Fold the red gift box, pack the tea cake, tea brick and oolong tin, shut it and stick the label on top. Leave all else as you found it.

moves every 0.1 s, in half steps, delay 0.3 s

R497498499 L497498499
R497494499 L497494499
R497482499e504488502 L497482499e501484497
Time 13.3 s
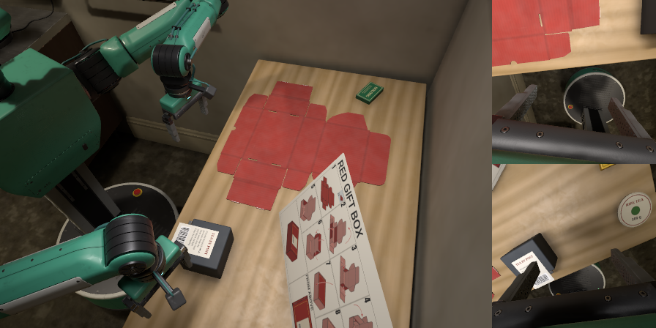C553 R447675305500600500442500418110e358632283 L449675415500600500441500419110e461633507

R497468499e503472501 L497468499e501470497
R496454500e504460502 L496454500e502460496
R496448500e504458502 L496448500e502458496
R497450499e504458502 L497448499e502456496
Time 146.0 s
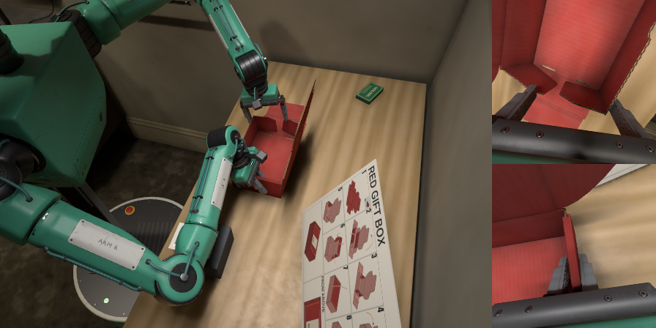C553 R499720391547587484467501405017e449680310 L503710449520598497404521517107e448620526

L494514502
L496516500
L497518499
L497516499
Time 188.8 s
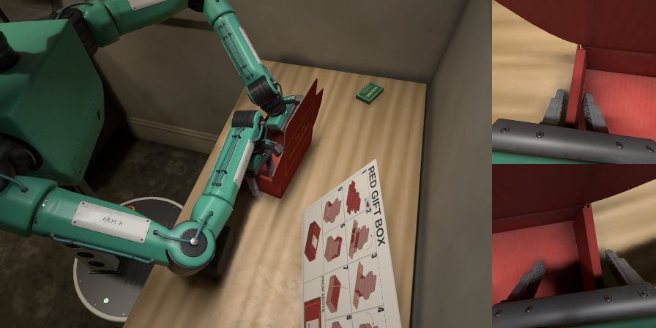C553 R498721394521594472453485413075e457669321 L527723443550586492453519414030e456630516

R499506491492498495485
R500508496495500503500
R498512494495502503500
R498522494
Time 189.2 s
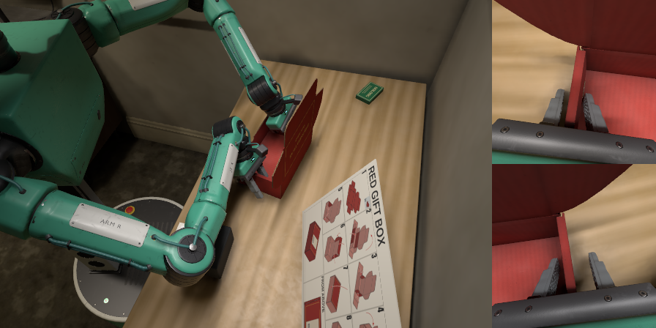C553 R497720389541584464453485413030e457668318 L527723443551586492453520414030e455630516

R498534494
R499544491
R499550491496500500500e498516504 L501516502
R501550490 Le500508500
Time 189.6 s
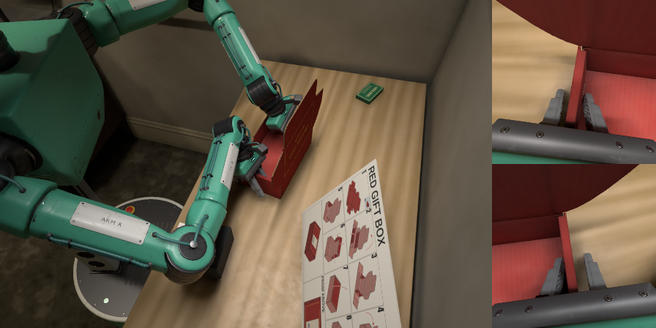C553 R498721389540584463453484413030e457669319 L527723443551585492454520414030e456630516

hold
hold
hold
R506492494499500487507 L499464498484500505508
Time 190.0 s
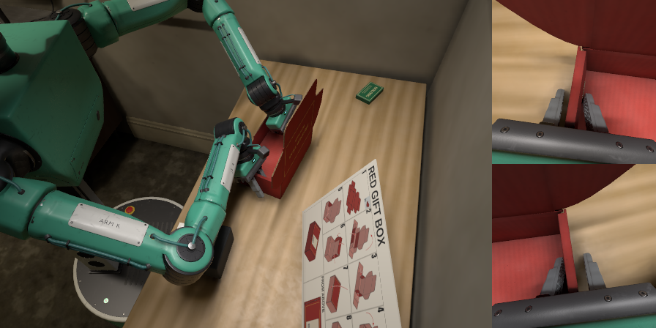C553 R497722389537586466454485412029e457669318 L527723443551585492454520414030e456630516

R507440500509500480510 L496412498473500513517
R503392501512502478500e511460476 L499380510474500512500
R483374492511502484504e517432468 L497384533486500511519
R462400455509502492500e513404438 L505414568497500514500
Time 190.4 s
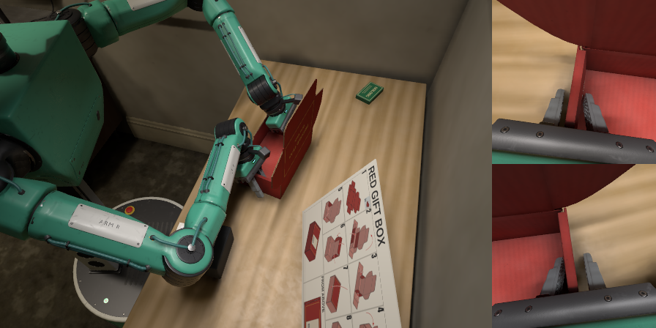C553 R498720389538587469454489412040e457668315 L528718443548587486453512412042e453626520

R447434420507506500507e501386407 L517444598503500517519
R440462398507510507500e481398396 L522462614506500517500
R438476390509514511508e458438389 L519464609508500516500
R436486387510516512500e439476385 L509476567506500510500
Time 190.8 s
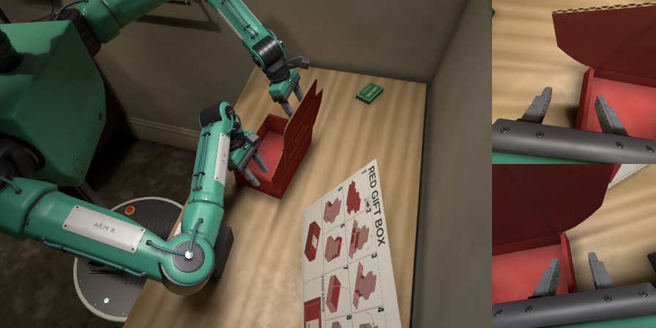C553 R493698384546586476452501412051e459649302 L528697454539590480453501412076e445617530

R436494384510514512507e422494381 L501490521
R439502380510514512500e410500387
R440504382511516514508e397498390
R439508385511516514500e387492396
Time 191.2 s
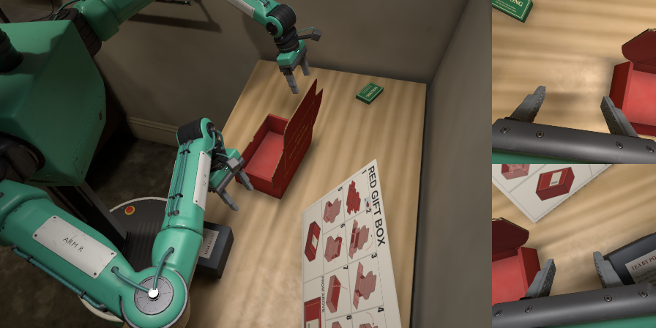C553 R480693361538590477444503417066e447641277 L532692472530594483453500412085e441615533

R440510386512516511507e375490404
R440514386511516510500e367484414
R441516388511514510508
R441518388510514512500
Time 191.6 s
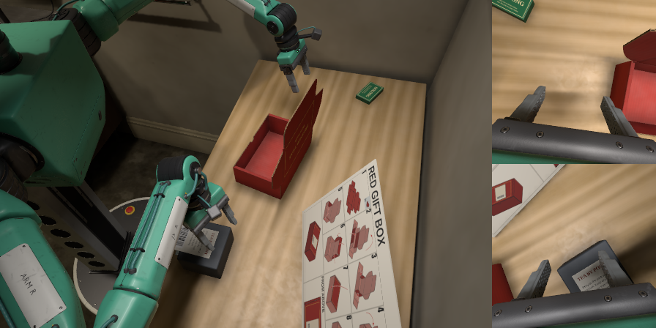C553 R468694335527595482435504424081e423639254 L532692472530594484453500412085e441615533

R440520386510514512507
R442520390509514511500
R439524392509514511506
R437526393511514510500
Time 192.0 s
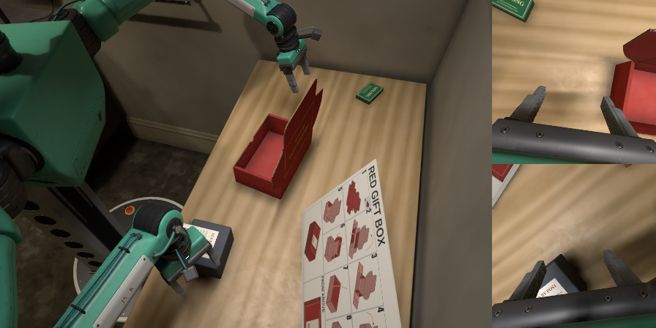C553 R456698311518598487427504432096e391634240 L532691472530594484453500412085e441615533

R435528394510514508506
R435530397508512509500
R433534401508512509500e412474511
R429540403506510506500 L498500501
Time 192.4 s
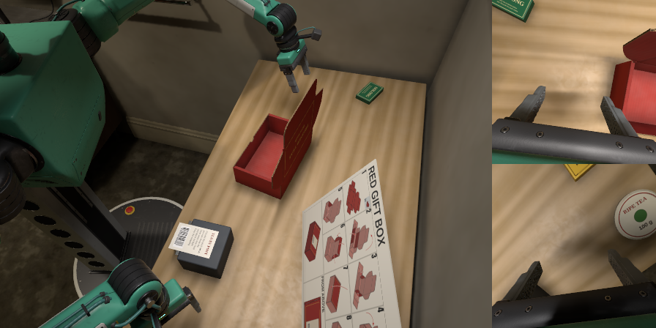C553 R444703287509599493420503440108e363626237 L532691472530594484453500412085e441615533

R431538413502506503500
R454524449
R482506483
hold
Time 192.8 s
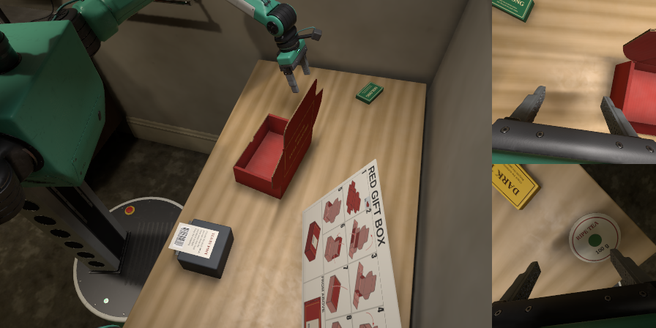C553 R430711265504600498415502447107e344620240 L532692472530594484453500412085e441615533

R501498502
R499498503500500500500
hold
hold
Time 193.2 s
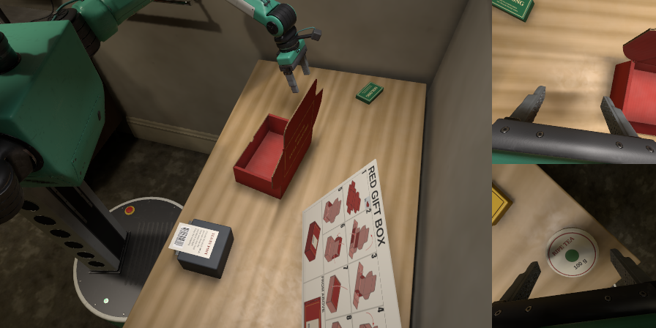C553 R426713261503600498415501447107e343619240 L532692472530594484453500412085e441615533

L498498504
hold
hold
hold
R500532504501498502500e517522494 Le501510497
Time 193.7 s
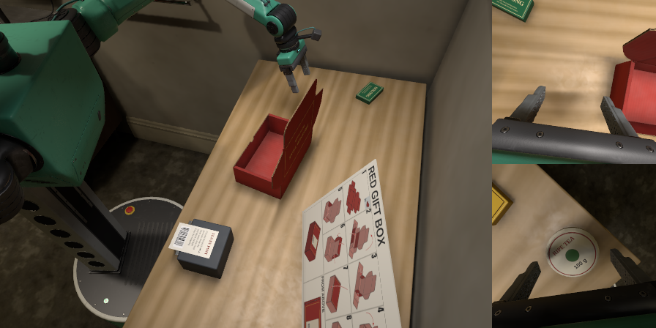C553 R426713261503600498415501447107e343619240 L532692472530594484453500412085e441615533

R503562508
R504556507
R501534502500500500500
R497516502
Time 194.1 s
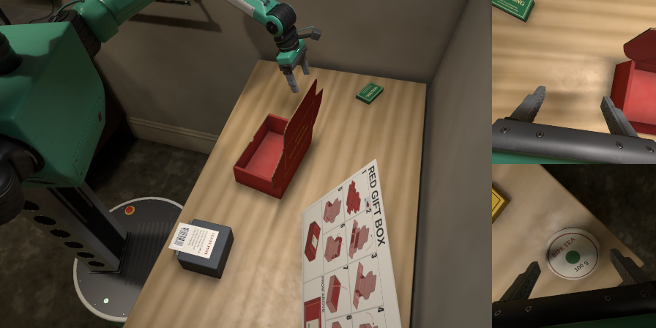C553 R427720262502600499416501446107e346623239 L532692472530594484453500412085e441617533

hold
R498498501
R500498500500500500494
hold
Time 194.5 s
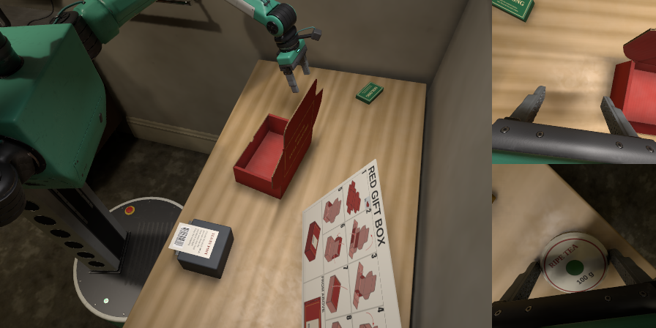C553 R427725262502600499416501446107e349623239 L532691472530594484453500412085e441616533

R498498501500500500494
R498498501500500500494
R498498501500500500494
hold
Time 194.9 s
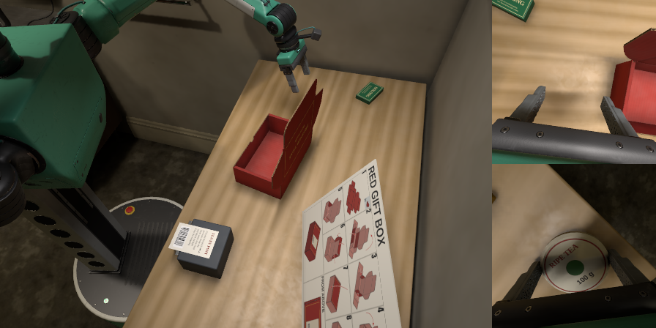C553 R427725262502600499416501446099e349623239 L532692472530594484453500412085e441616533

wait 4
R497496502
hold
hold
hold
R515460528
R532422558
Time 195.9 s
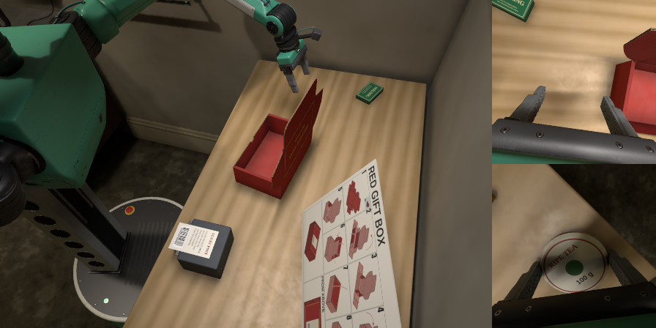C553 R427725262502600499416501446099e349623239 L532692472530594484453500412085e441616533

R547414582500498500500
R554426596500496500500
R556438604500494500500
R556444607500492500500
